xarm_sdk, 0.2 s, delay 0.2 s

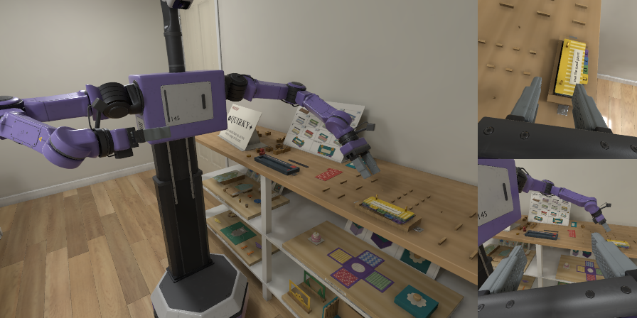R 371 -202 327, -18 98 -7, 95 19 23, 94. L 618 440 118, 69 3 -73, 4 -100 0, 46. Base. Camera 1079 -391 505, -79 50 -35, 55 83 -5
right.set_servo_cartesian([371.2, -202.0, 327.2, 106.8, -76.1, 174.1])
right.set_gripper_position(850)
left.set_servo_cartesian([617.6, 440.0, 118.3, -179.7, -43.3, 1.9])
left.set_gripper_position(414)
base.move(0.0, 0.0, 0.0)

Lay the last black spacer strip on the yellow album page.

right.set_servo_cartesian([371.3, -202.2, 327.1, 106.8, -76.1, 174.0])
left.set_servo_cartesian([496.3, 479.7, 117.9, -180.2, -40.2, 0.9])
base.move(0.1, 0.0, 0.0)
